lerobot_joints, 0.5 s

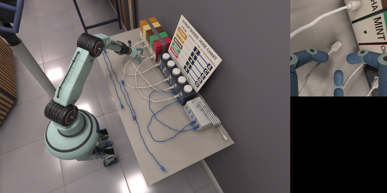R joints -40 53 84 95 -21 -15, 596 415 54, 65 14 -75, 54 -78 32, 35, tips 0 -28 134, 21 12 133, -21 12 132. Torso joints 316. Base. Camera 247 -498 1086, 19 45 -87, 92 -40 -1
{"j1.pos": -40.5, "j2.pos": 52.6, "j3.pos": 83.6, "j4.pos": 95.1, "j5.pos": -20.7, "j6.pos": -14.5, "grip.pos": 24, "thumb_x.pos": 0.0, "thumb_y.pos": -28.4, "thumb_z.pos": 133.8, "index_x.pos": 20.8, "index_y.pos": 12.1, "index_z.pos": 132.7, "middle_x.pos": -20.6, "middle_y.pos": 11.9, "middle_z.pos": 132.3, "t1.pos": 315.9, "forward.pos": 0.0, "left.pos": 0.0, "turn_left.pos": 0.0}

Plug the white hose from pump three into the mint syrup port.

{"j1.pos": -40.6, "j2.pos": 50.0, "j3.pos": 84.2, "j4.pos": 100.7, "j5.pos": -21.1, "j6.pos": -20.4, "grip.pos": 23, "thumb_x.pos": 0.0, "thumb_y.pos": -25.0, "thumb_z.pos": 132.7, "index_x.pos": 21.1, "index_y.pos": 12.4, "index_z.pos": 132.8, "middle_x.pos": -20.9, "middle_y.pos": 11.9, "middle_z.pos": 132.4, "t1.pos": 315.9, "forward.pos": 0.0, "left.pos": 0.2, "turn_left.pos": 0.0}
